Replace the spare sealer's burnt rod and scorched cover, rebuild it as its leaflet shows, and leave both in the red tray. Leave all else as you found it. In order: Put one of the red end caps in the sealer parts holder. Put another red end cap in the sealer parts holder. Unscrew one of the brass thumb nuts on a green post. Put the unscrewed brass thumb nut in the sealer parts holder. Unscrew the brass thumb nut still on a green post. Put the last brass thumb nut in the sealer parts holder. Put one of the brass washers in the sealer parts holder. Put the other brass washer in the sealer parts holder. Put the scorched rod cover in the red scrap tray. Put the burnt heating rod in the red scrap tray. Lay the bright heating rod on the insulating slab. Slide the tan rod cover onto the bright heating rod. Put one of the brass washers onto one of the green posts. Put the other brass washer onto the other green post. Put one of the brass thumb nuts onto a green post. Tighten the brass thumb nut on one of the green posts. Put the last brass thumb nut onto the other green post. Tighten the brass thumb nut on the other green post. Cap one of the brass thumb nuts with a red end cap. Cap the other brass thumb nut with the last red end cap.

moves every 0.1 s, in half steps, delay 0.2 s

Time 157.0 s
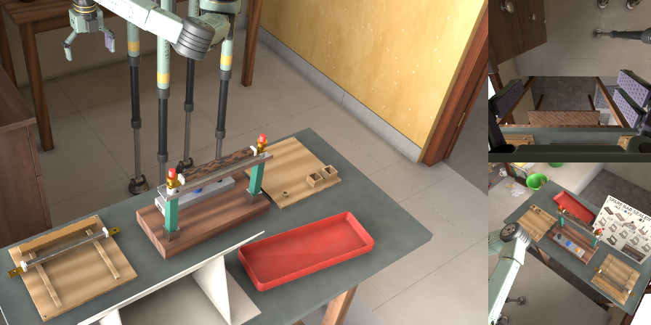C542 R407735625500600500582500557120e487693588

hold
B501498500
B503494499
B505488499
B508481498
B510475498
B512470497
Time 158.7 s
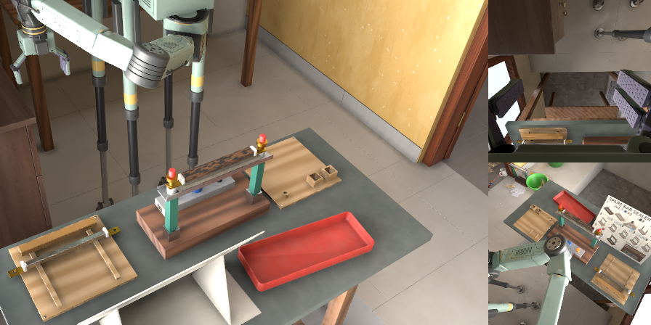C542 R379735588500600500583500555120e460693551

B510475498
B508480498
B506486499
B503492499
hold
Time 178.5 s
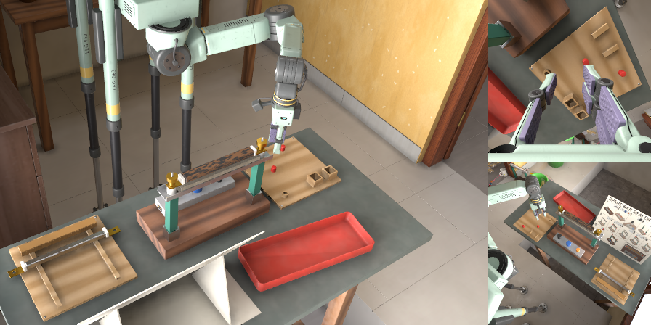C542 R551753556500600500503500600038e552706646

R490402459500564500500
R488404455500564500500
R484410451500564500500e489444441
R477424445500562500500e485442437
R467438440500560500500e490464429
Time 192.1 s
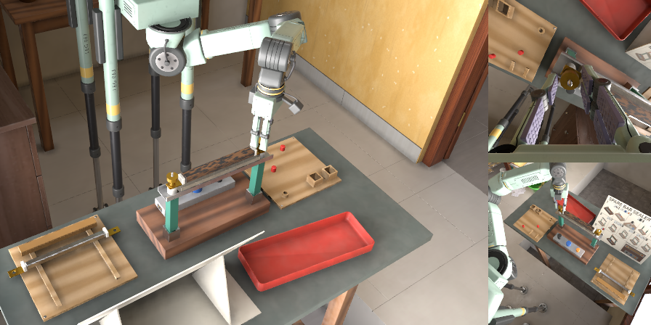C542 R536724526500600500447500415034e552692611

R500500500500620500500e498494504
R500500500500618500500e500500502
R500500500500620500500e500500500
R500500500500620500500e502502500
R500500500500618500500e502504500
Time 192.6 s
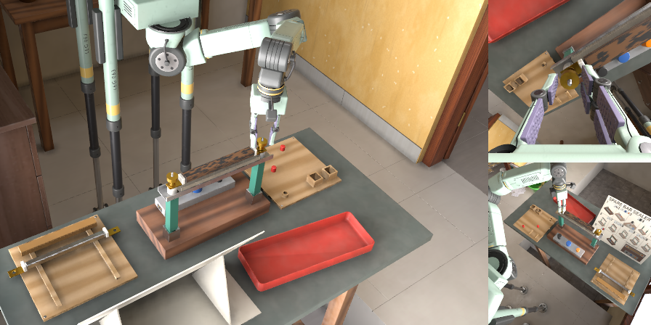C542 R536724526500600500400500508034e552691611

R500500500500618500500e500500500
R500500500500620500500e500500500
R500498500502622500500e500500500
R500500500502618500500e500500498
R500500500500618500500e500500500
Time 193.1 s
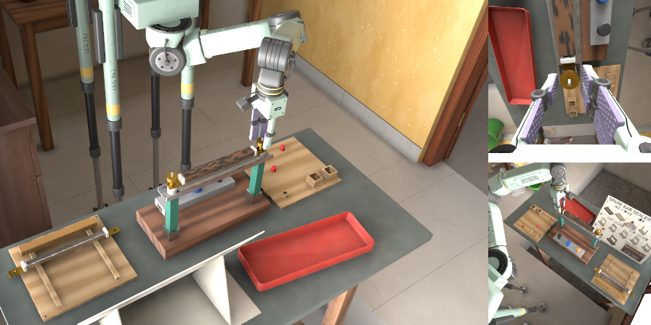C542 R536724526500600500461500592034e552691611

R500500500500618502500e500500502
R500500500500618500500e500500500
R500500500500618500500e500500500
R500500500500622500500e500500500
R500500500500612500486e498496500
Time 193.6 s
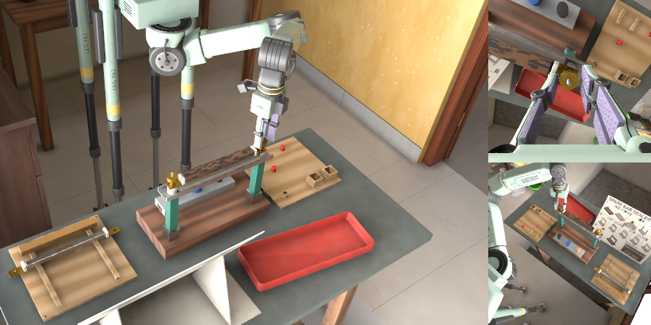C542 R536724526500600500563500577034e552692611

R500500500500570500500
R500500500500526500500
hold
hold
hold
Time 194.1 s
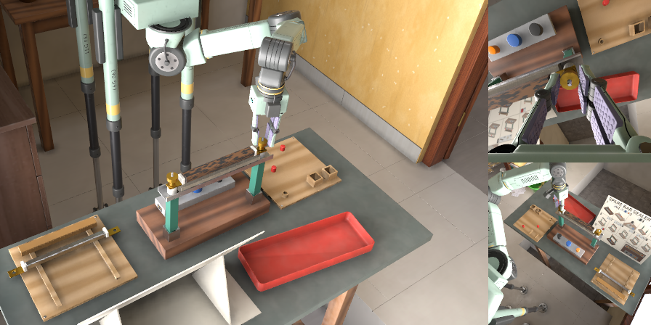C542 R536724526500600500597500524027e552692611

R500500500500492500500
R500500500500452500500
R500500500500408500500
R500500500500386500500e481456515
R500500500500380500500
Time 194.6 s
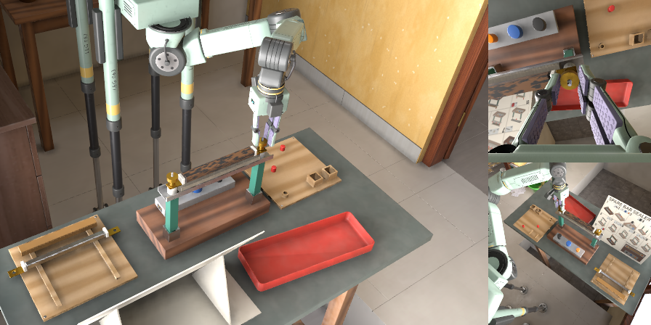C542 R536724526500600500589500545026e552690611

R500500500500380500500e492480506
R500500500500380500500e498494500
R500500500500382500500e500500498
R500500500500380500500e500502498
R500500500500382500500e498496500
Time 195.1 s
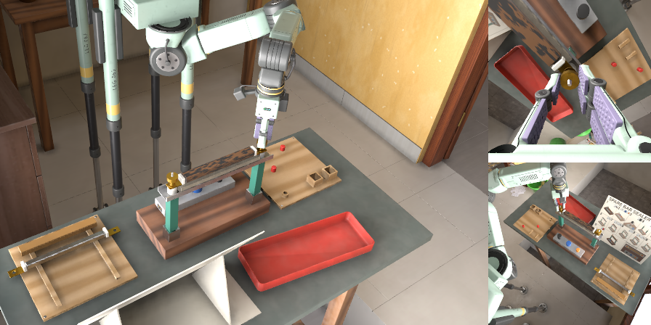C542 R536724526500600500501500600026e549683613

R500500500500382500500e502502498
R500500502500382500500e500500500
R500500500500378500500e502504500
R500500502500380500500e500502500
R500500500500380500500e500498500
